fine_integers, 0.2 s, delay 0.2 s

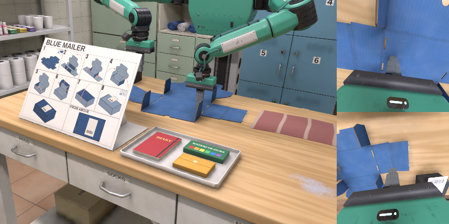R 581 -197 127, -1 0 -100, 2 -100 0, 0. L 577 74 15, 0 0 -100, 1 -100 0, 0. Base. Camera 1708 419 468, -85 -36 -39, -41 91 4
58069,-19721,12651,31405,361,-118,0,57651,7434,1495,31409,197,-77,0,0,0,0

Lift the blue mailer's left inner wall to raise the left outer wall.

58339,-27894,6035,31388,363,-132,0,57776,7497,810,31420,207,-65,0,10,-5,1
